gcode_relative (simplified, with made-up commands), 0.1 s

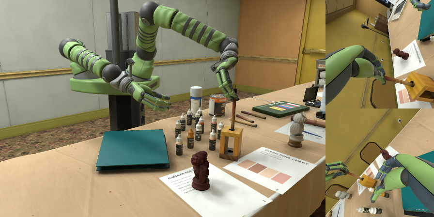R 628 498 190, -34 87 -36, 93 27 -23, 48, tips 15 9 146, 23 72 144, 6 73 144. L 642 745 226, 45 41 -79, -86 44 -26, 7, tips 15 -32 147, 23 -53 143, 6 -55 143. Camera 1540 720 424, -93 -24 -27, -25 97 0

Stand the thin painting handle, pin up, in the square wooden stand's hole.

T1 G91 G1 X0.0 Y0.0 Z0.0 A0.0 B0.0 C0.0 S48.0
T2 G91 G1 X0.2 Y0.1 Z-0.9 A0.0 B0.0 C0.0 S0.0
